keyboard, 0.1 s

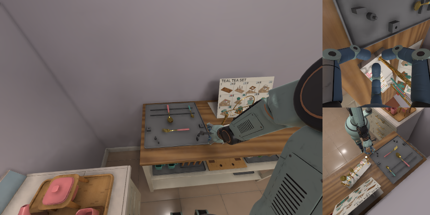R 307 587 383, 7 84 54, 53 -49 69, 23, tips 0 -19 132, 17 10 132, -17 10 133. Base. Head -3 44. Camera 673, 0 69 72, 100 0 0

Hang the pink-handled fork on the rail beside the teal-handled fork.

> a6 f1 w1 k1 q1 l1
